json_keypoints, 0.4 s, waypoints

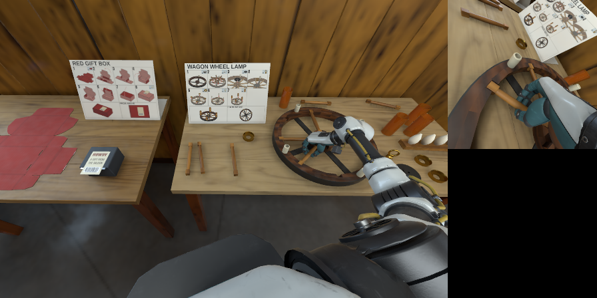R 407 -571 839, -3 -2 -100, 90 43 -4, 13, tips 15 33 124, 23 61 125, 6 61 125, -10 43 56, -22 42 51. Base. Camera 66 -32 1503, 58 -21 -78, -34 -94 0
{"arm": {"points": [411.3, -568.2, 958.5, 392.4, -578.0, 839.2, 422.3, -563.7, 837.9], "thumb": [15.3, 32.9, 124.3], "index": [23.4, 61.1, 125.0], "middle": [6.5, 60.8, 125.5], "ring": [-10.0, 43.1, 55.7], "little": [-21.7, 41.5, 51.4]}, "base": [0.0, 0.0, 0.000]}

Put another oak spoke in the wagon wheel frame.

{"arm": {"points": [411.4, -568.2, 959.5, 388.0, -580.2, 840.4, 426.9, -561.6, 838.7], "thumb": [15.5, 26.5, 124.7], "index": [23.6, 67.1, 125.4], "middle": [6.6, 67.2, 125.7], "ring": [-10.1, 42.8, 56.6], "little": [-21.5, 41.0, 52.4]}, "base": [0.0, -0.2, 0.000]}
